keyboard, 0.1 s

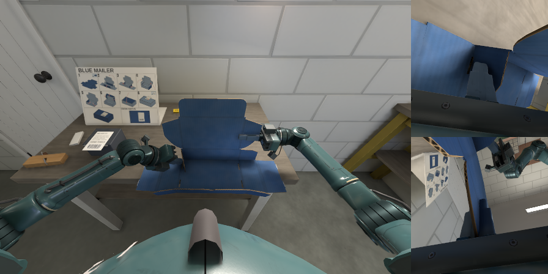R 136 369 405, -100 1 3, -4 -7 -100, 2. L -107 471 365, 52 74 42, 80 -60 8, 0. Base. Head 0 43. Camera 1351, 0 68 73, 100 0 0

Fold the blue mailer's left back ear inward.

R> x2 L> d10 w7 q1 j2
